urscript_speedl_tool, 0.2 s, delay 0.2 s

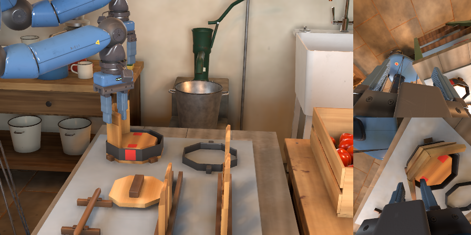R -160 470 1323, 0 100 0, 77 0 64, 36. L -182 401 1707, 0 100 0, 75 0 -66, 94. Base. Camera 603, 0 34 94, 100 -1 0

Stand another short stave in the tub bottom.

speedl(in_tool([-0.090, -0.004, -0.007, 0.00, 0.00, 0.17]), a=5) # right
rq_move(158) # right
speedl(in_tool([0.000, 0.000, 0.000, 0.00, 0.00, 0.00]), a=5) # left
rq_move(0) # left
set_base([0.000, 0.000, 0.00])
